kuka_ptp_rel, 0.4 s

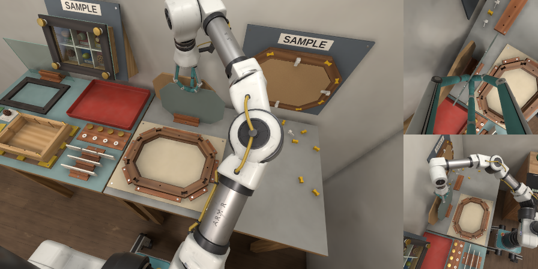R joints 137 18 -107 56 -66 95 35, 720 -61 1049, 15 0 -99, -99 0 -15, 1, tips 0 -8 199, 4 5 199, -4 5 199. Torso joints 170. Base. Camera 186 -238 1583, 53 13 -84, 25 -97 1

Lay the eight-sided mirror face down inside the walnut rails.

PTP_REL {A1 2.31, A2 -0.54, A3 1.00, A4 -1.15, A5 0.91, A6 3.32, A7 -0.06}
GRIP(23.0)
